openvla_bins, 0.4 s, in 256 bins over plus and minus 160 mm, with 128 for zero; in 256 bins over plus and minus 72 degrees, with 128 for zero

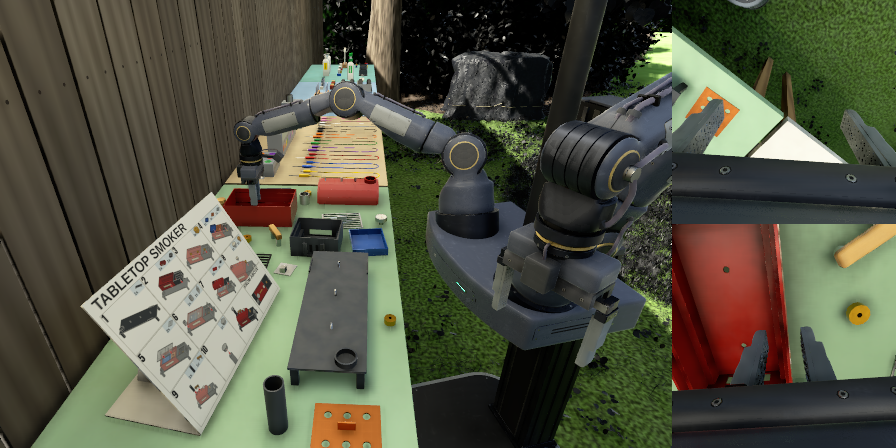R -256 -81 1343, 1 88 48, -5 48 -88, 30. L 261 130 540, 1 88 48, 54 40 -74, 110. Base. Camera 675, -1 -88 -48

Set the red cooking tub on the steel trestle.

129 151 141 128 127 127 69 128 128 128 128 128 128 255 128 128 128
